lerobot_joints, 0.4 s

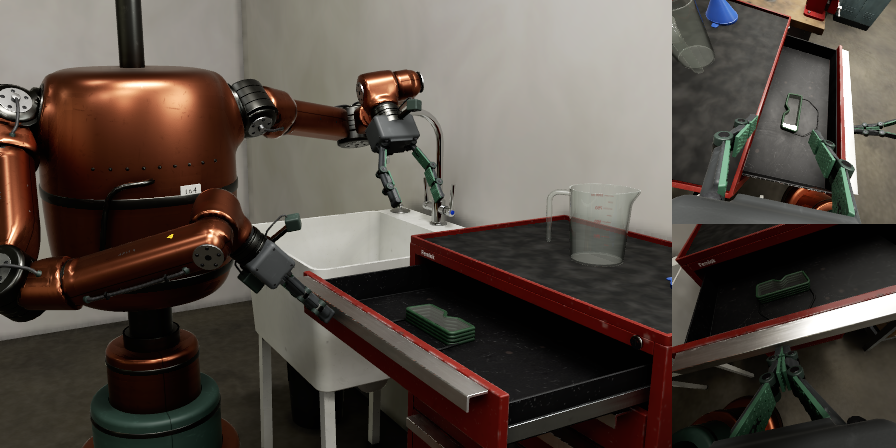R joints 49 14 -43 88 -113 69 -32, 478 211 921, 0 70 -71, 100 0 0, 0. L joints -43 67 60 132 -97 71 13, 360 478 1086, 63 0 -77, 0 -100 0, 90. Torso joints 421. Camera 1549 -286 1349, -88 43 -22, 44 90 -1
{"right_j1.pos": 48.6, "right_j2.pos": 14.2, "right_j3.pos": -43.0, "right_j4.pos": 87.6, "right_j5.pos": -113.3, "right_j6.pos": 68.9, "right_j7.pos": -32.5, "right_grip.pos": 0, "left_j1.pos": -42.9, "left_j2.pos": 67.1, "left_j3.pos": 60.5, "left_j4.pos": 132.4, "left_j5.pos": -97.1, "left_j6.pos": 71.5, "left_j7.pos": 13.5, "left_grip.pos": 65, "t1.pos": 421.4}

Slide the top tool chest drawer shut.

{"right_j1.pos": 53.2, "right_j2.pos": 2.4, "right_j3.pos": -44.3, "right_j4.pos": 74.9, "right_j5.pos": -117.3, "right_j6.pos": 64.2, "right_j7.pos": -33.0, "right_grip.pos": 0, "left_j1.pos": -42.9, "left_j2.pos": 67.0, "left_j3.pos": 60.4, "left_j4.pos": 132.3, "left_j5.pos": -97.2, "left_j6.pos": 71.4, "left_j7.pos": 13.4, "left_grip.pos": 65, "t1.pos": 422.0}
